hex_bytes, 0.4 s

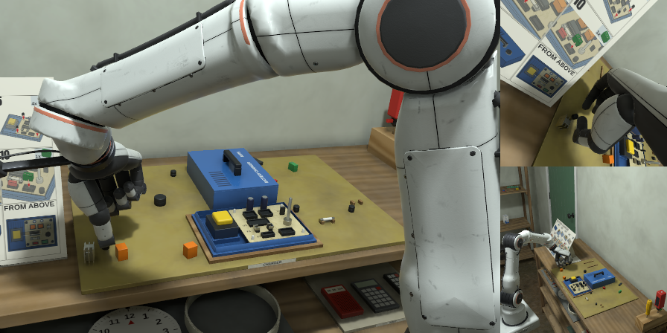R -196 456 697, 21 98 5, -25 0 97, 7, tips 24 46 155, 25 87 156, 9 62 105, -14 58 94, -31 55 84. Base. Camera 1310, 4 41 91, 100 -9 0

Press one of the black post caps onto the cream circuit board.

80B7E687180B81981CF3C800800800800800800800800800800800800800800800800800800
